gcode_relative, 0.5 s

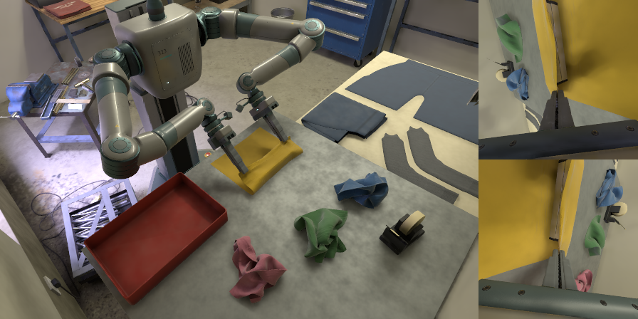R 601 -103 56, 76 0 -65, 65 1 76, 2. L 599 120 55, 76 1 -65, -65 -1 -76, 2. Base. Camera 1134 -585 887, -51 45 -73, 70 71 -5

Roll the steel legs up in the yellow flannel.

T1 G91 G1 X0.5 Y0.4 Z-0.6 A0.1 B-0.1 C0.0 S0.0
T2 G91 G1 X0.2 Y0.8 Z-1.3 A-0.2 B-0.3 C0.0 S0.0
